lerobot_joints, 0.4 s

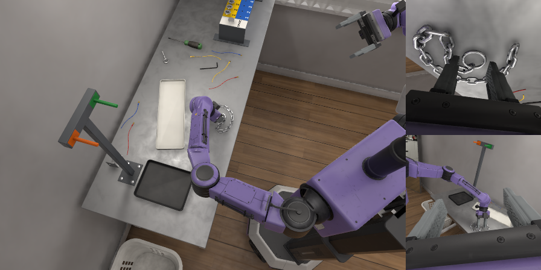R joints 144 93 65 118 9 -70 120, 394 -216 478, 15 99 -7, 91 -11 40, 94. L joints 81 36 83 71 -53 -70 -35, 611 135 22, 6 -42 -90, 99 14 0, 46. Torso joints 740. Base. Camera 109 509 1166, 36 -21 -91, -56 -83 -3
{"right_j1.pos": 144.0, "right_j2.pos": 92.7, "right_j3.pos": 64.8, "right_j4.pos": 117.7, "right_j5.pos": 9.0, "right_j6.pos": -69.9, "right_j7.pos": 119.7, "right_grip.pos": 100, "left_j1.pos": 80.9, "left_j2.pos": 35.6, "left_j3.pos": 83.2, "left_j4.pos": 70.8, "left_j5.pos": -52.8, "left_j6.pos": -70.2, "left_j7.pos": -34.5, "left_grip.pos": 49, "t1.pos": 740.5, "forward.pos": 0.0, "left.pos": 0.0, "turn_left.pos": 0.0}

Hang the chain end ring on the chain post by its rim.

{"right_j1.pos": 144.0, "right_j2.pos": 92.6, "right_j3.pos": 64.7, "right_j4.pos": 117.6, "right_j5.pos": 9.1, "right_j6.pos": -69.9, "right_j7.pos": 119.6, "right_grip.pos": 100, "left_j1.pos": 80.4, "left_j2.pos": 35.1, "left_j3.pos": 82.8, "left_j4.pos": 70.1, "left_j5.pos": -53.1, "left_j6.pos": -69.3, "left_j7.pos": -34.8, "left_grip.pos": 49, "t1.pos": 740.4, "forward.pos": 0.2, "left.pos": 0.0, "turn_left.pos": 0.0}
